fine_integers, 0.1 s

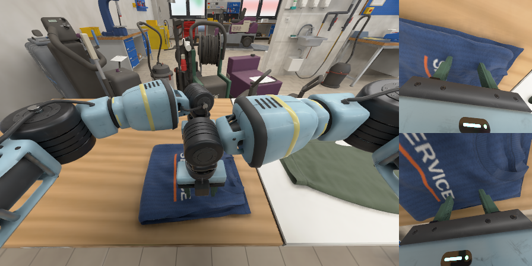R 390 -4 49, -1 1 -100, 5 -100 -1, 60. L 556 0 49, -1 -1 -100, 6 -100 1, 60. Base. Head 0 42. Camera 218 -1 435, 74 0 -67, 0 -100 0
38992,-420,4850,-31346,-707,156,6001,55643,48,4855,31318,874,-176,5987,0,0,0,-14,7335

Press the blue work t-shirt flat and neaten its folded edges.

39190,-618,2850,-31360,-699,129,6001,55938,-251,2856,31303,878,-111,5987,-4,22,3,-16,7336
